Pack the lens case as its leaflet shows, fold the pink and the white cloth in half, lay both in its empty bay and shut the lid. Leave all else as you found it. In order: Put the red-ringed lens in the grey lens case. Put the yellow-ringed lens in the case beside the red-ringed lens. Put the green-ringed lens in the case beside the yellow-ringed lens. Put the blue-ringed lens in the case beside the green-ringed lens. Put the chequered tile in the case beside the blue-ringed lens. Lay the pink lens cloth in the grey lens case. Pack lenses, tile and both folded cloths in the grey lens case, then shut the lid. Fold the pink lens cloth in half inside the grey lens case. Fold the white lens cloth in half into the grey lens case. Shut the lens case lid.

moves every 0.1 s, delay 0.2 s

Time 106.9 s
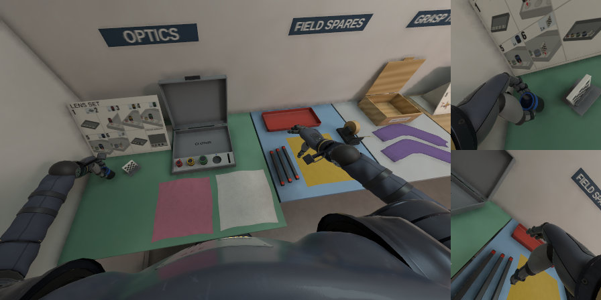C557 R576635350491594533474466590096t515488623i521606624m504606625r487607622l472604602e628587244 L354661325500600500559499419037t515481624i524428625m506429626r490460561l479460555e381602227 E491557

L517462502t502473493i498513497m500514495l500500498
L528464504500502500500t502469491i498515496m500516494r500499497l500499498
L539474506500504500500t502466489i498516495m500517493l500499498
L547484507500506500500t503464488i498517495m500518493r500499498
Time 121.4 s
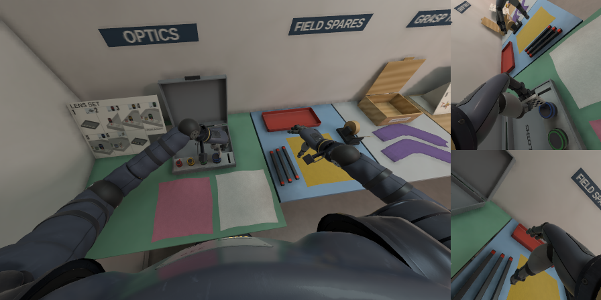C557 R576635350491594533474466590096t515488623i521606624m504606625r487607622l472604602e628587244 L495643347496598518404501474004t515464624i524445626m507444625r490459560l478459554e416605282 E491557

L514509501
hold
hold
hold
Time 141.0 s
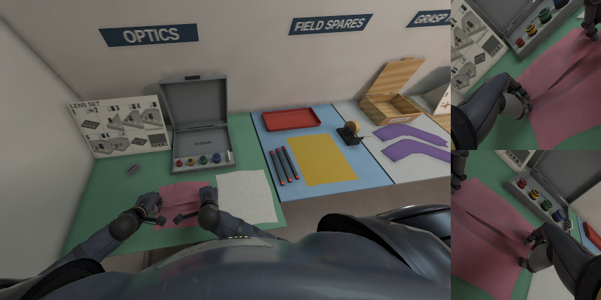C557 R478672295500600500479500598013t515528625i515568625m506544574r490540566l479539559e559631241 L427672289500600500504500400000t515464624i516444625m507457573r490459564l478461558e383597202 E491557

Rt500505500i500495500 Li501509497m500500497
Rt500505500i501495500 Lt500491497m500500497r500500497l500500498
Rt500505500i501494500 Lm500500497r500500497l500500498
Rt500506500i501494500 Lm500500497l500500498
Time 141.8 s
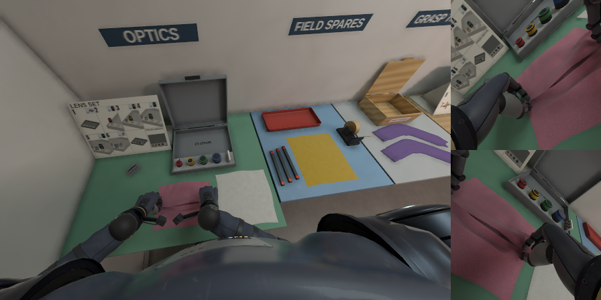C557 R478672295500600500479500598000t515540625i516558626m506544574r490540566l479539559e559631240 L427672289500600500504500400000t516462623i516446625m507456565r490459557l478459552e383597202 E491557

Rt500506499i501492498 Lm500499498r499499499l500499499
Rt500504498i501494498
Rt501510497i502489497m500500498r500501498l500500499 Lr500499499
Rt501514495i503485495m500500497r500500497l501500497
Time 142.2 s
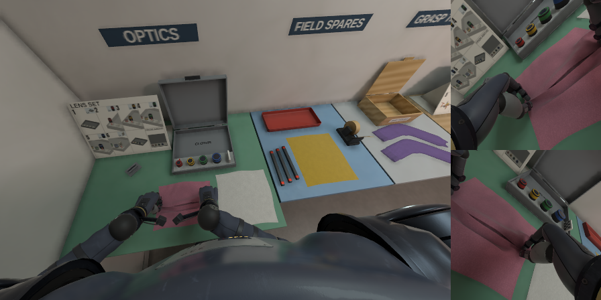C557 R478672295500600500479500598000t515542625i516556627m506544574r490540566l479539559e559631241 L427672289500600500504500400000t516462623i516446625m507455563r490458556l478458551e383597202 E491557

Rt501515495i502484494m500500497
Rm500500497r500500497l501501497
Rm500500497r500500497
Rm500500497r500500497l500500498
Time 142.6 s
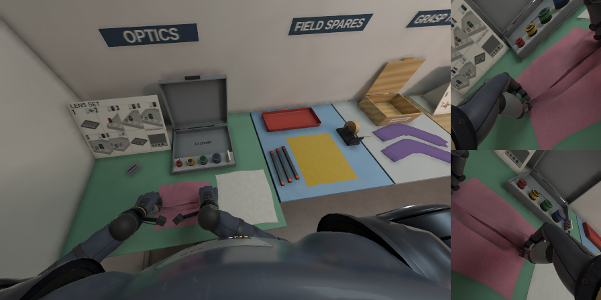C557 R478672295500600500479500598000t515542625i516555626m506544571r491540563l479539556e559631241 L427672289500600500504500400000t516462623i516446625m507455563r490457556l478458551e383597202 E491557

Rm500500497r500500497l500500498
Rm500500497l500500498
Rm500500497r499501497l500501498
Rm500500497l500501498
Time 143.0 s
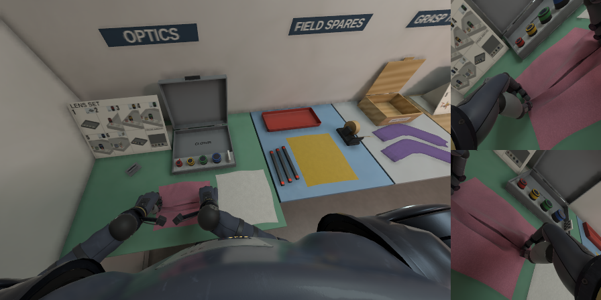C557 R478672295500600500479500598000t515542625i516556626m506544566r491540559l479540553e559631240 L427672289500600500504500400000t516462623i516446625m507455563r490457556l478458551e383597202 E491557

R500499501m500500497 L500498501
R500496501m500501498r500501499l500501499 L500495501
R500489503 L500489503
R499482505r500501499 L500482505
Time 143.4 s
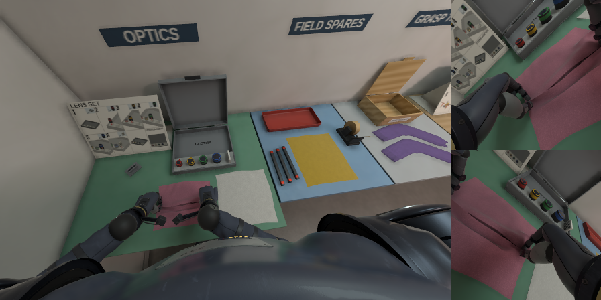C557 R478671295500600500479500598000t515542625i516556626m506545563r490541557l478541551e559631240 L427671289500600499504499400000t516462623i516446625m507455563r490457556l478458551e382597202 E491557

R499476507r500501499 L500476507
R499474507r500502499 L499474507
R499474507 L499475506
R499477506 L499477506
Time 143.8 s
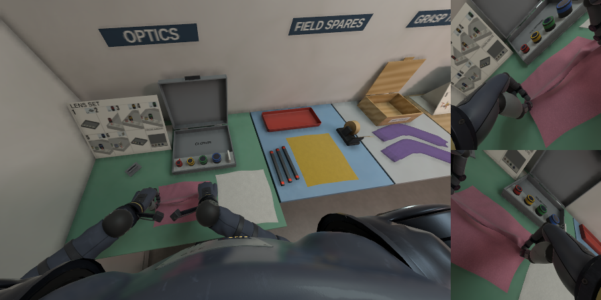C557 R478661298500600500479500598000t515542625i516555626m506545563r490543556l478541551e556631242 L427661291500600500504500400000t516462623i516446625m507455563r490457556l478458551e379594205 E491557

R499483505 L500483504
R499490503 L500489503
R500495501
hold
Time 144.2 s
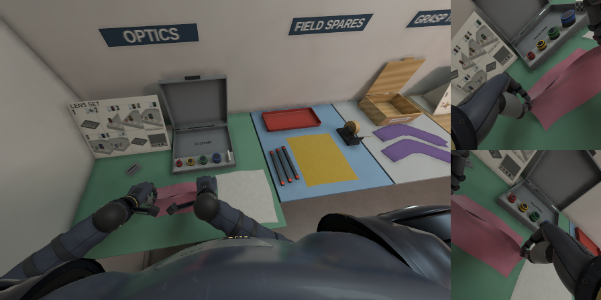C557 R477655299500600500479500598000t515542625i516555626m506545563r490543556l478541551e553631243 L426655293500600499504499400000t516462623i516446625m507455563r490457556l478458551e377591207 E491557

hold
hold
R504496503 L504495502
R508490508501499500500e506500508 L509489505501499500500
R515481514502498500500e510500513 L516481511502498500500
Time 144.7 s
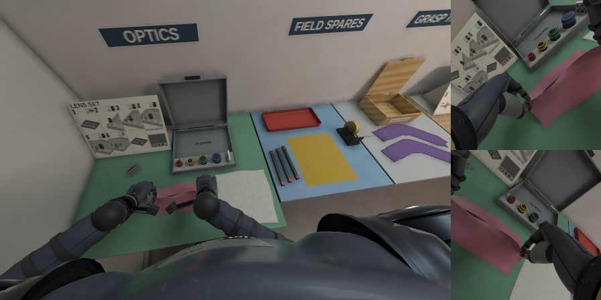C557 R479653300500600500479500598000t515542625i516555626m506545563r490543556l478541551e553631244 L428653294500600500504500400000t516462623i516446625m507455563r490457556l478458551e377591208 E491557

R522476520502498501500e513500515 L521476515502498500500
R527476525503498501500e516500516 L526476521503498501500
R529479529503499501500e519499520 L528479526504498501500
R529485533503499501500e528496531 L529485531504499500500
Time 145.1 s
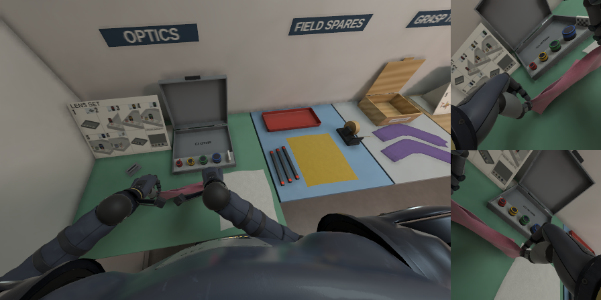C557 R486645308499600503476497597000t515542625i516555626m506545563r490543556l478541551e559631250 L435645300500600503507503400000t516462623i516446625m507455563r490457556l478458551e382601214 E491557

R528491537504500501500e531493532 L528491535504500500500
R523495540504500500500 L523495540504500500500
R516497542504500501500 L515497543505500500500
R507500545505500501500 L506501545505500500500
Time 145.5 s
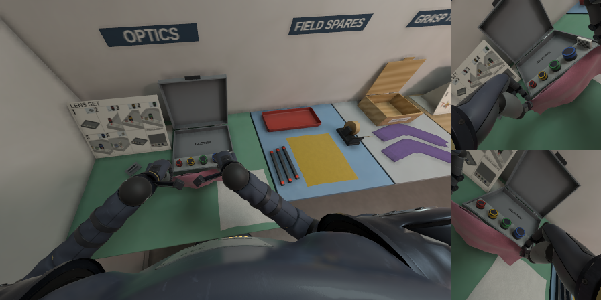C557 R497640323498600508475491597000t515542625i516555626m506545563r490543556l478541551e569629262 L446640315499600509508509401000t516462623i516446625m507455563r490457556l478458551e394615229 E491557

R499504546505500501500 L500504546505500500500e511504529
R495508546504500501500 L496508546504500500500e508501527
R494511544503500501500 L494511544503500500500e508500524
R495515541503500501500 L494516540502500500500e508500521
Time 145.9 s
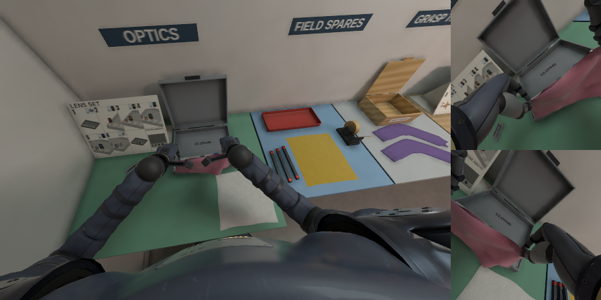C557 R498642346496599515475485596000t515542625i516555626m506545563r490543556l478541551e569627271 L447642337499599515507515401000t516462623i516446625m507455563r490457556l478458551e400617242 E491557

R494519536 L494519536502500500500
R494522532 L494521533
R495522530 L494522530
R495523528e494493517 L494523528
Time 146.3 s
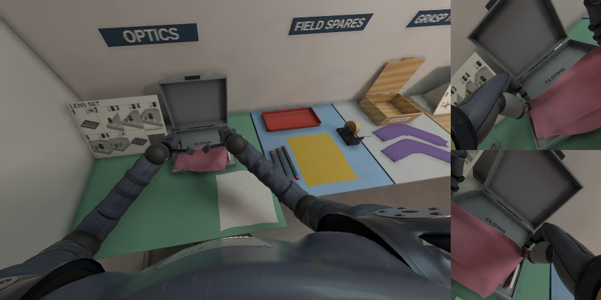C557 R496649360496599516475483595000t515542625i516555626m506545563r490543556l478541551e565625279 L445649351499599517507517402000t516462623i516446625m507455563r490457556l478458551e404617251 E491557

R495523526e499490521 L495523526
R497521523e498491519 L496521523
R497519521e493494514 L497519521
R496516518 L497515519
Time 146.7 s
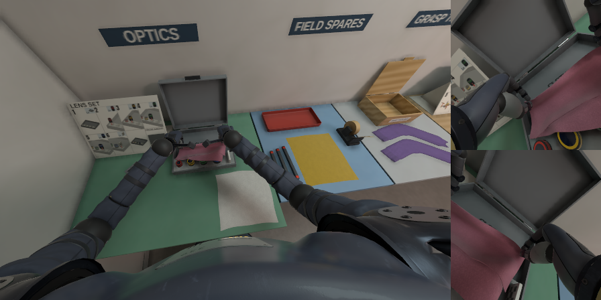C557 R494658371496599517475483595000t515542625i516555626m506545563r490543556l478541551e563621286 L442658362499599517507517402000t516462623i516446625m507455563r490457556l478458551e409617258 E491557

R497513517 L496513517
R497511516 L497512516
R497511516 L497511516
R498511515 L498510515
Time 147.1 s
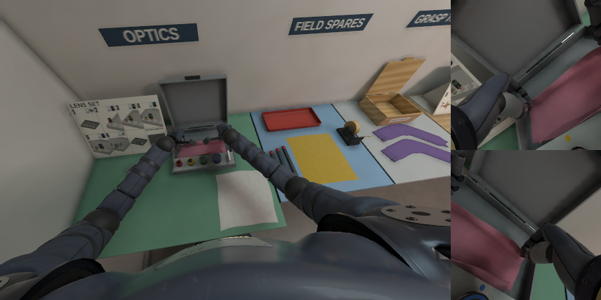C557 R492664379496599517475483595000t515542625i516555626m506545563r490543556l478541551e558619291 L441664370499599517507517402000t516462623i516446625m507455563r490457556l478458551e412616264 E491557

R499510514 L498509514
R499507510 L498507510
R499504507 L499505506
hold
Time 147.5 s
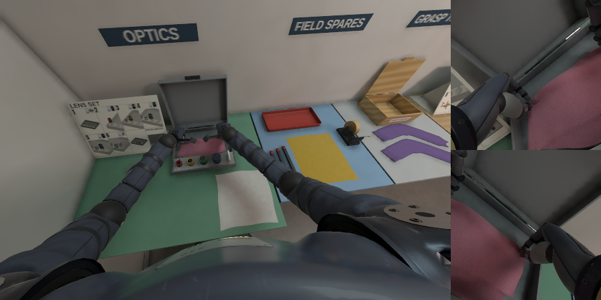C557 R491669385496599517475483595000t514542625i516555626m506545563r490543556l478541551e554617294 L440668376499599517507517402000t516462623i516446625m507455563r490457556l478458551e415615268 E491557

L500501501
hold
hold
Rt502514495
Rt501508497i501491497m500500502r500499502l500499501 Lt500496499i500503498m500500502r500501502l500501501
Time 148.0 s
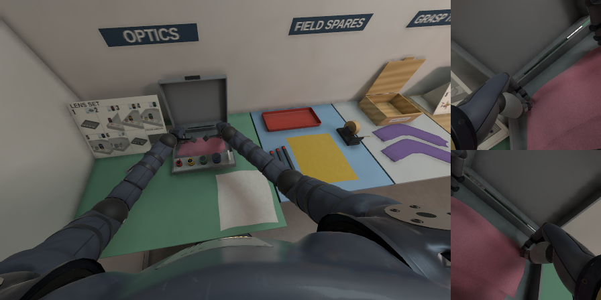C557 R491669385496598517475483595000t514541625i516555626m506545563r490543556l478541551e554616295 L440669377499598517507517402000t516462623i516446625m507455563r490457556l478458551e416615269 E491557

R500500501t501496499i500502499m500499507r500499504l500499503 Lt500504500i500495500m500500505r500501503l501501503
Rt501488499i499510499m500499506r500496507l500499505 Lt500509501i499489501m500502508r500502508l501502507
Rt501487499i499511499m500499508r500498507l500499504 Lt500510501i499489501m499501508r500501505l500501504
Rt500490500r500499505
Rt500496500r500501503l500500502 Li499498500r500500502l500500502
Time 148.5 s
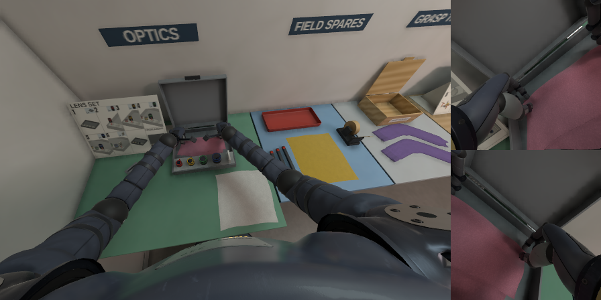C557 R491669386496598517475483595006t515532624i515562625m507544571r490540563l478540556e554616295 L440669377499598517507517402007t515469624i516437625m507457571r490459563l478460557e416615269 E491557

Ri500501500r500500502 Lm500500502
Rl501500502 Lr500500502
R500500502 L499500502r500500502l501500501
R499500505 L499499505
R498499509l500499501 L499499510
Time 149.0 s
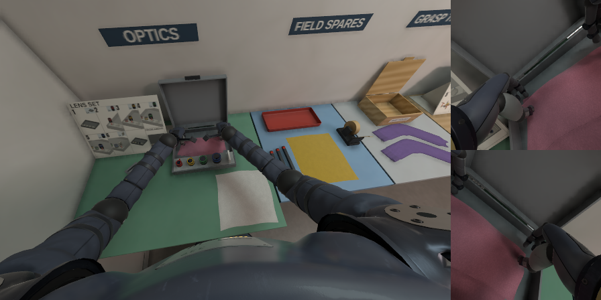C557 R491669386496598517475483595011t515528624i515566625m507543574r490540566l479540558e553616295 L440669377499598517507517402011t515472624i515434625m506457574r490459565l479460559e416615269 E491557

R498499513 L498498514t500497500i501503500
R498495514 L498495515t500493498i501507498m500500498r500500498l500500499
R498490512 L498490512t499500500i500499500m500499500r500501500l500501501
R499482505 L500482505i499497501m500500501
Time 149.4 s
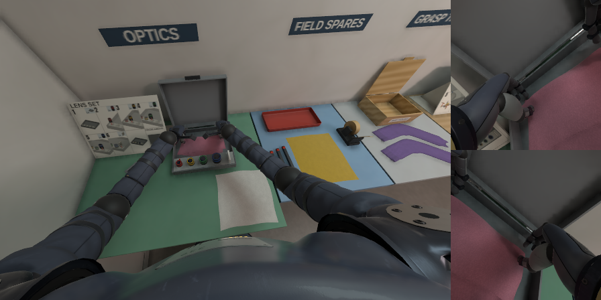C557 R490669390496598517475483595012t515528624i515566625m507543574r490540566l479539559e550614299 L439669382499599517507517402009t515470624i516436625m506457574r490459566l479460559e418612274 E491557

R501474497 L500473496t500504501m500500501r500500501l500500501
R503468486 L502468486e484499490
R506467476 L505467477e482501485
R512473469499500499500 L512474469499500500500e486505482
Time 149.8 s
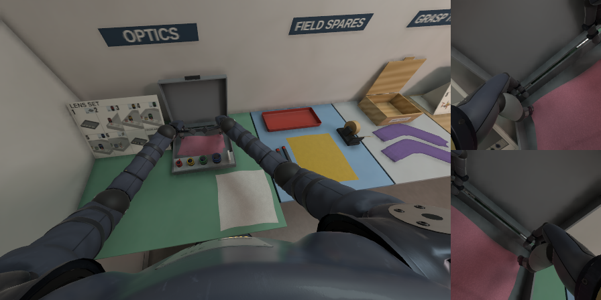C557 R490660391495598517476483595012t515528624i515566625m507543574r490540566l478539559e553613299 L439660382499598517507517402010t515471624i515435626m506456575r490460566l479461560e414611273 E491557

R519482463498501499500e530510483 L519482463498500500500
R526492458497501499500 L526491459497501500500
R531498455496501500500 L531498457496501500500
R533501454495500499500 L533501455495501500500
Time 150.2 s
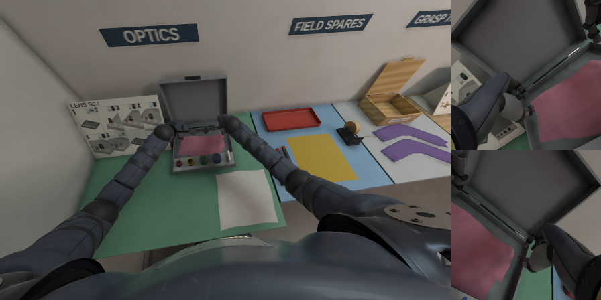C557 R497650377496599516476484596012t515528624i515566625m507543574r490540566l478539559e566618291 L445650369499599516507516402011t515472624i515435626m506456574r490460566l479461560e410615264 E491557

R533501453495500499500 L534501454495501500500
R533502453496501499500 L533501454496501500500
R533502453496501499500 L533502454496500499500e509511482
R534501453495501499500 L533501454495500499500
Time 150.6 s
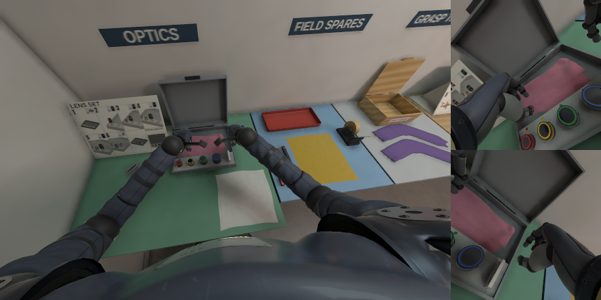C557 R512650355498599510477490597012t515528624i515566625m507543574r490540566l478539559e581621278 L461650348499599510506510401011t515472624i515435626m506456574r490460566l479461560e414620256 E491557

R534501453495501499500e540490468 L533501455495501500500
R534502454496501499500 L533501455496501500500
R533502454496500499500 L533501456496501500500
R531504455496500499500 L532503457496501500500
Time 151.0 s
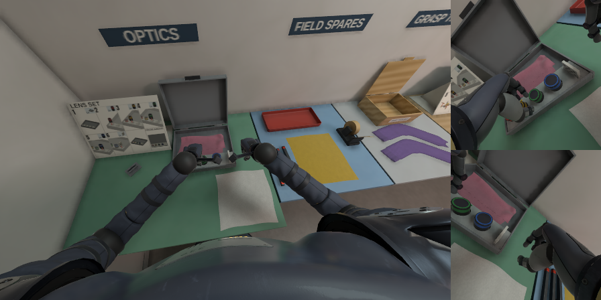C557 R525650338499600505478495597012t515528624i515566625m507543574r490540566l478539559e598617264 L473650331500600505505505400011t515472624i515435626m506456574r490460566l479461560e419625248 E491557

R529508458496501499500 L529507460497501500500
R526514463 L525514464e512506482
R522519468 L522519468499500500500e509505482
R519522472 L520522472e508504482
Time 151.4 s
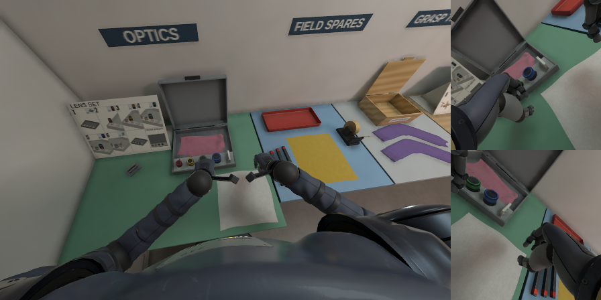C557 R538652320500600500479500598012t515528624i515566625m507543574r490540566l478539559e612608249 L486652313500600501504501400011t515472624i515435626m506456574r490460566l479461560e426628240 E491557

R517521475 L518522475
R513517481 L513517481
R508511487 L508511488
R504506494 L504505495
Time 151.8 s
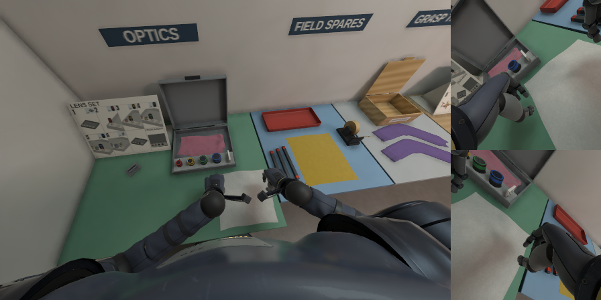C557 R547662307500600500479500598012t515528624i515566625m507543574r490540566l478539559e618600239 L495662301500600500505500400011t515472624i515435626m506456574r490460566l479461560e429630233 E491557

L501502499
hold
hold
R500500500t500495500i500505500 Lt500504500i500496499
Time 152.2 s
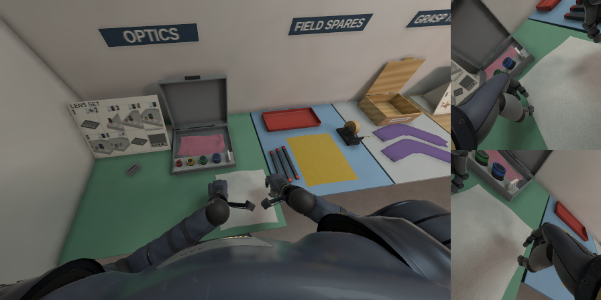C557 R548663306500600500479500598012t515528624i515566625m507543574r490540566l478539559e619599237 L496663299500600500504500400011t515472624i515435626m506456574r490460566l479461560e430630232 E491557

R500501500t500486500i500514500 L500502500t500512500i500488499
R500503500t500479500i500521500 L499504500t500520500i500480500
R499505500t500478500i500522500 L499505500t500523500i500477500
R499506500 L500505500
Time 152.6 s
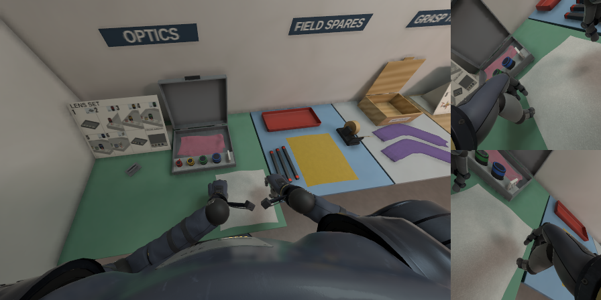C557 R548664306500600500479500598032t515515624i515579625m506543574r490540566l478539559e619600237 L496664299500600500504500400029t515483624i515422625m506456574r490460566l479461560e429630232 E491557

R499506500 L500506500
R500506500 L500506500t500503500i500498500
R500506500 L499506500
R500506500e499501502 L499506501
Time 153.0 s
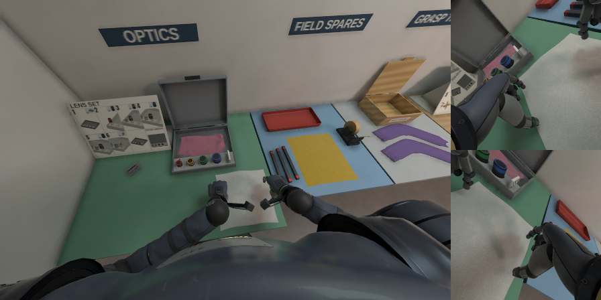C557 R548667306500600500479500598053t515500624i515593625m506543574r490540566l478539559e618601237 L496667299500600500504500400053t515500624i515407625m506456574r490460566l479461560e429630231 E491557

R499506501 L499507501
R500507501 L500508500
R500509500 L500508500
R500509499 L500508500
